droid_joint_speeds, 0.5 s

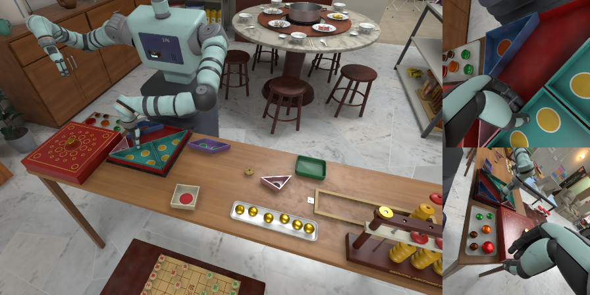R joints -13 62 52 128 -113 115 113, 298 -404 221, -1 0 -100, 63 77 -1, 12, tips 13 27 104, 18 52 105, 3 52 105. L joints 78 31 -74 94 105 -89 -32, 454 13 30, 38 26 -89, 61 65 45, 14, tips 13 -26 105, 18 -53 105, 3 -53 106. Torso joints 198. Base. Camera 1032 580 727, -68 -23 -70, -31 95 -1

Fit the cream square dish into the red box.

[0.00, 0.00, 0.00, 0.00, 0.00, 0.00, 0.00, 0.85, 0.000, 0.000, 0.000, 0.000, 0.000, 0.000, 0.000, 0.000, 0.000, 0.12, 0.11, 0.04, 0.09, 0.21, -0.10, 0.02, 0.78, 0.000, 0.005, 0.000, 0.000, -0.002, 0.001, 0.000, -0.003, 0.000, 0.000, 0.000, 0.000, 0.000]
